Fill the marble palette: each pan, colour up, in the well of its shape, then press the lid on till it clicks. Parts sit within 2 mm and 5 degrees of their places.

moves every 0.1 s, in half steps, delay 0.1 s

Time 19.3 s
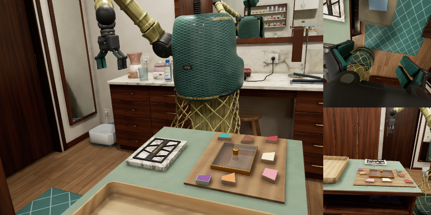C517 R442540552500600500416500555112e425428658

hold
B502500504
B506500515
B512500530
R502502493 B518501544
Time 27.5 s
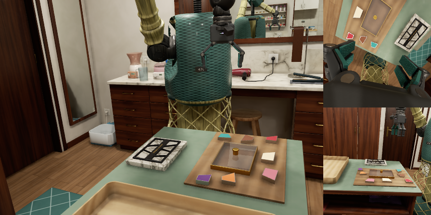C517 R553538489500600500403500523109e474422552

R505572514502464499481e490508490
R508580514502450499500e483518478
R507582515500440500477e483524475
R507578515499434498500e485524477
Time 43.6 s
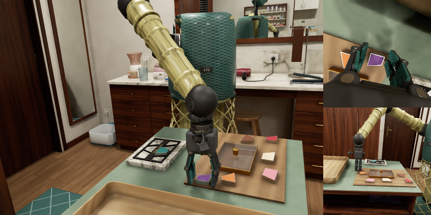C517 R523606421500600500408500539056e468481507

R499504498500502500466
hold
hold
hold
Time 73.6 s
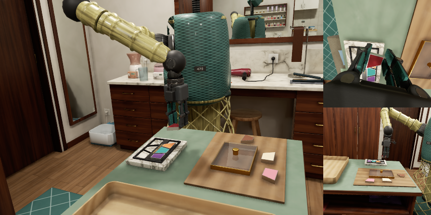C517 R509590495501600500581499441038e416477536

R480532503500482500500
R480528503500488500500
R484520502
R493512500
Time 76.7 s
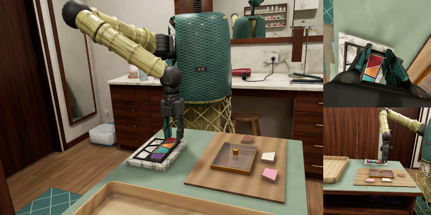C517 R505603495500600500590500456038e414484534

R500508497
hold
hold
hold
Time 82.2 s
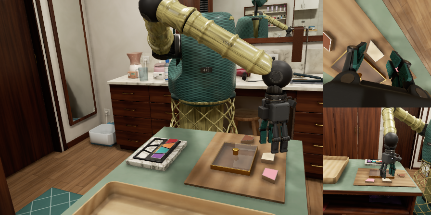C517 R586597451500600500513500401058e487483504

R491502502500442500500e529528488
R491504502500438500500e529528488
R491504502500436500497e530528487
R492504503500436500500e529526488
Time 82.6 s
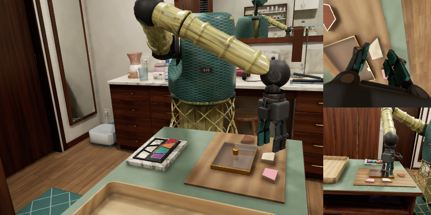C517 R584597451500600500552500415049e482487503

R494504502500442500500e533528487
R493504500500450500500
R493504500500466500500
R496504501500480500500
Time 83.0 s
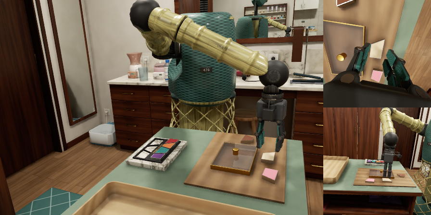C517 R583597452500600500583500445046e478490502

R497502500500490500500
hold
hold
hold
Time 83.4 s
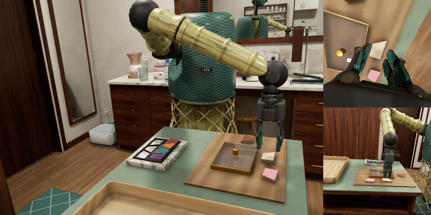C517 R583597452500600500588500453046e478491502

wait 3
R498502501
hold
R497502500
hold
R497506500
R498518501
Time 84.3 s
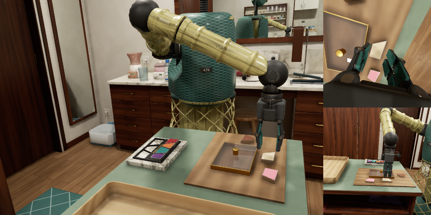C517 R583597452500600500588500453046e478491502

R498532501
R497538500e552528486
R497536500e552530486
R496528501
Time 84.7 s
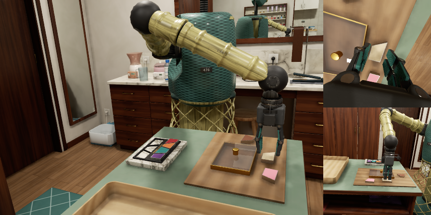C517 R583602452500600500588500453046e479494501

R496522501
R497514500
hold
hold
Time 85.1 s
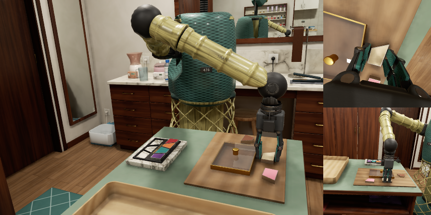C517 R583607452500600500588500453046e480496500

R497502500500500500477
hold
hold
hold
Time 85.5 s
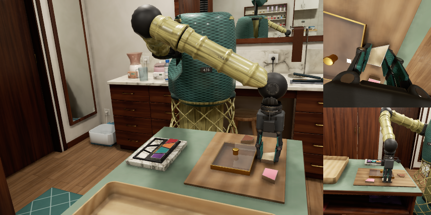C517 R583607452500600500588500453038e480496500

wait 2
R497502500
R497498500
R494492499
R493486500500504500500
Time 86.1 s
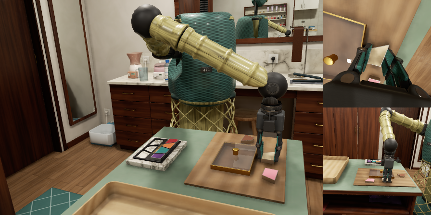C517 R583606452500600500588500453038e480496500

R490474503500508500500
R486462505500514500500
R476450508500524500500e520468507
R464444515500534500500e510462510
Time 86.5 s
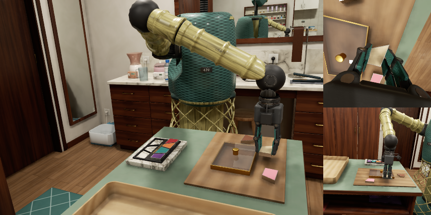C517 R581599453500600500584500446038e478491502

R447444520502546499500
R437450526502556499500
R427462530501564502500
R424470533501568502500e494448525
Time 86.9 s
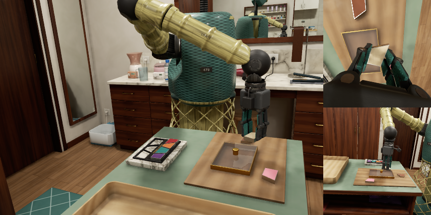C517 R570588458501600499559499419038e468480508

R420482533503570500500
R417492533502572499500
R420496533500572500500
R424498533501572502500e508454524
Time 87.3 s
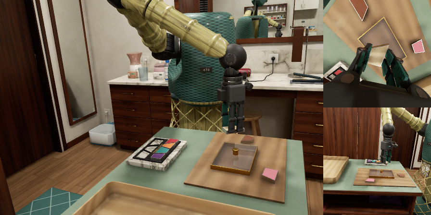C517 R554584466501600499510499401038e456469516

R426500531501572502500e510458523
R425504530503572500500e513456523
R425502530502572499500e517452525
R427500530500572500500e519452525
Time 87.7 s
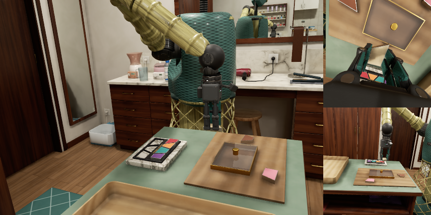C517 R538584473501600500458500409038e448460525

R426502531501572502500e522452526
R425504530501570502500e525450526
R425504530501570502500e525450529
R425506530501572502500e526450531
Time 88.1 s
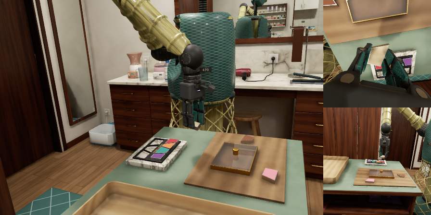C517 R522583480501600499417500444038e443451535

R426508529501572502500e526450531
R428512527501570502500
R429520526503566500500
R435528524503562500500
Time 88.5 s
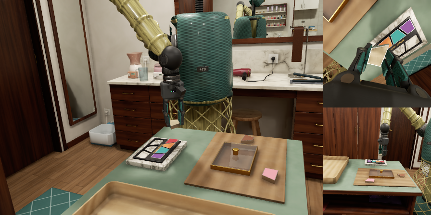C517 R504584489501600499400501494038e441444542

R448534517502554503500e520462530
R457540516502546503500
R463538513501536502500
R464536515500526500500
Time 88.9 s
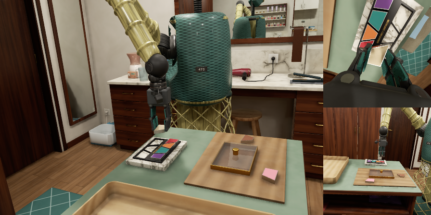C517 R492592493500600500406500535038e444441544

R471534512500516500500
R482528506500510500500
R493520500
R499514496500502500500
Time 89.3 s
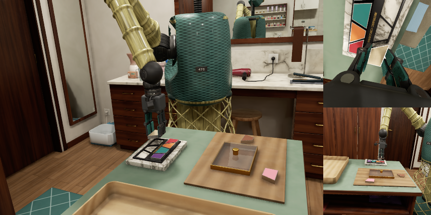C517 R488597496500600500410500543038e446441542

R502510493
R502506496
R499506498
R497506500
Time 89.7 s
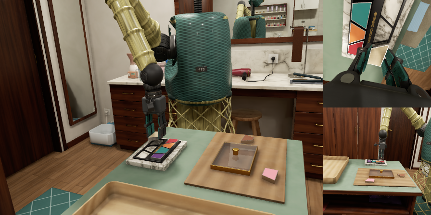C517 R488599495500600500410500544038e447442540

R498506497
R499506496e503476520
Re504476522
hold
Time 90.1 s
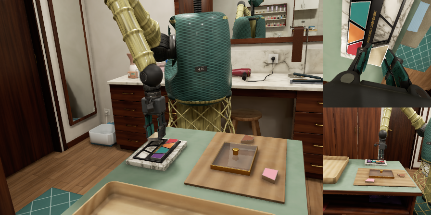C517 R488599495500600500410500544038e447443540

hold
R500502497
hold
hold
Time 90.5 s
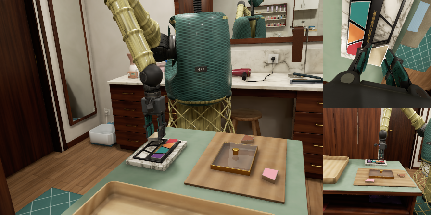C517 R488599495500600500410500544038e447443540

R502504496
hold
hold
hold
hold
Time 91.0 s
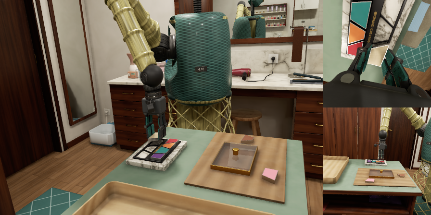C517 R488600495500600500410500544038e447443539

R499504496
R500508493500502500500
R500514493
R499518496
R499518498
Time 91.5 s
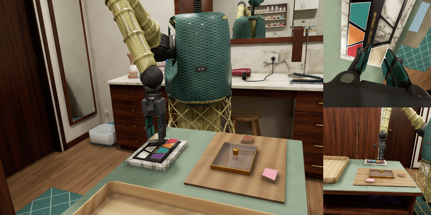C517 R488601495500600500410500544038e448443538

R499514498
R500512497
R500510497
R499510496
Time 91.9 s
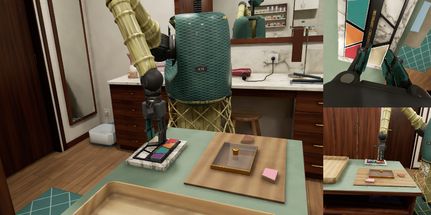C517 R488604495500600500410500544038e449445537

hold
hold
R500504497
hold
hold
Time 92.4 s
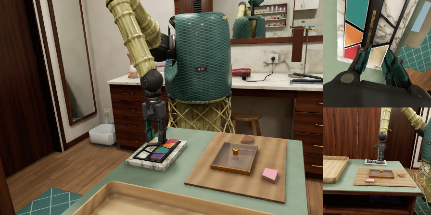C517 R488604495500600500410500544038e450445536

R500504497500500500511
hold
hold
hold
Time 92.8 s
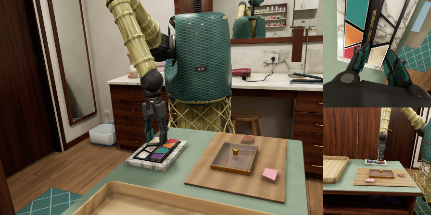C517 R488604495500600500410500545049e450445536

hold
hold
R499498496
R500492497e499470528
R503478498
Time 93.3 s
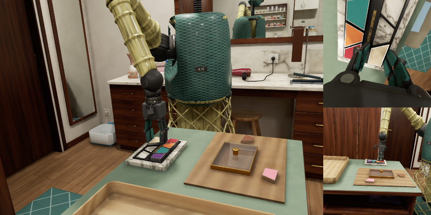C517 R488604495500600500410500544049e450445536

R509464498
R525450496
R545442496500502500503
R566444495e534444545
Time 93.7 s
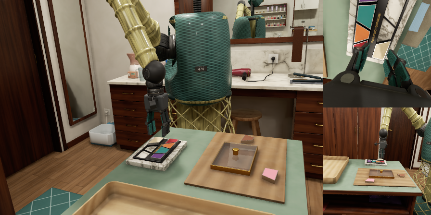C517 R492594495500600500410500545049e448441541

R586452495501502502500e547452532
R602466492503504500500
R615480493502504499503
R621492493499504498500e594468501
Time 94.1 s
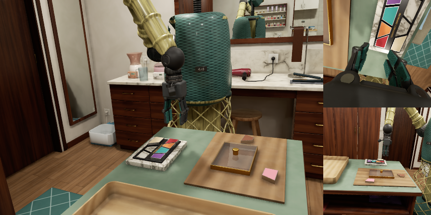C517 R512585494500600500412500547055e458435542

R624498494500504500500e594474498
R622502495502504499500e594480498
R621504493500504497500e597482502
R621506493499504498500e596484504
